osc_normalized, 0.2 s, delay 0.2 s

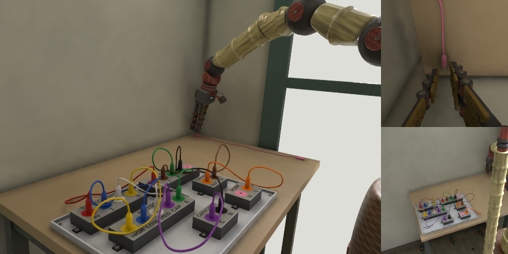R 884 -184 50, 29 -4 -96, -13 99 -8, 22. Camera 107 737 316, 65 -73 -22, -74 -67 6

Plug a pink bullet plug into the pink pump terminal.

[-0.021, -0.006, -0.016, -0.012, 0.050, 0.000, 0.67]
